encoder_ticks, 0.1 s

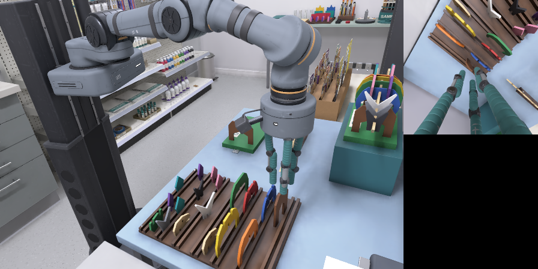R joints 26 -5 75 34 -24 85 -115, 684 -256 931, 0 0 -100, -94 35 0, 28. Torso joints 853. Base. Camera 696 -759 1342, -31 81 -49, 95 30 -9
2343,1994,2906,2430,1770,3009,734,28,853,0,0,2048

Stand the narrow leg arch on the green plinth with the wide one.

2340,1998,2923,2414,1771,3007,736,28,853,0,0,2048
